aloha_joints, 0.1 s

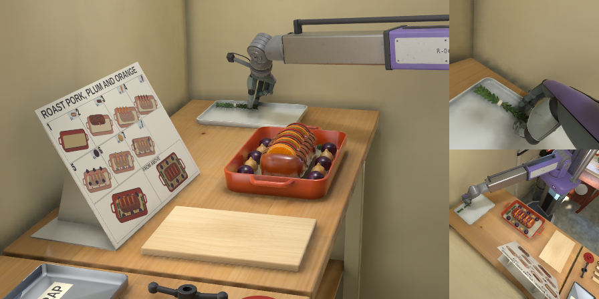R joints 8 83 291 -33 -60 79, 896 -202 25, 20 6 -98, 30 -95 0, 28, tips 15 26 122, 24 69 123, 6 69 123, -9 32 78, -19 32 70. Torso joints 672. Base. Camera -222 1684 648, 51 -79 -33, -84 -54 -2
[0.148, 1.450, 0.291, -0.574, -1.043, 1.379, 0.30, 0.015, 0.026, 0.122, 0.024, 0.069, 0.123, 0.006, 0.069, 0.123, -0.009, 0.032, 0.078, -0.019, 0.032, 0.070, 0.672, 0.000, 0.000, 0.000]

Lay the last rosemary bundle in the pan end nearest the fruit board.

[0.148, 1.445, 0.292, -0.576, -1.038, 1.383, 0.31, 0.015, 0.026, 0.122, 0.024, 0.069, 0.123, 0.006, 0.069, 0.123, -0.008, 0.032, 0.077, -0.018, 0.032, 0.070, 0.672, 0.000, 0.000, 0.000]
